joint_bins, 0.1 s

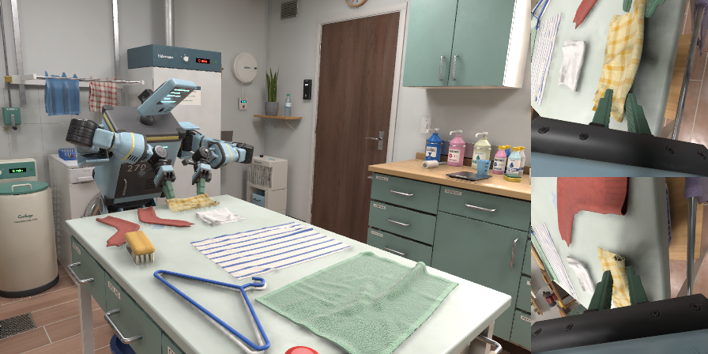R joints 140 25 -112 120 -127 78 15, 545 -86 900, 68 -4 -73, -73 0 -68, 22. L joints 111 39 -84 122 44 -64 -10, 549 53 898, 62 -40 -67, -73 2 -68, 22. Torso joints 338. Base. Camera 1949 -785 1300, -74 64 -20, 65 76 3

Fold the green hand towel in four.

130 128 130 130 131 130 128 52 130 130 130 132 131 126 128 50 128 128 128 128
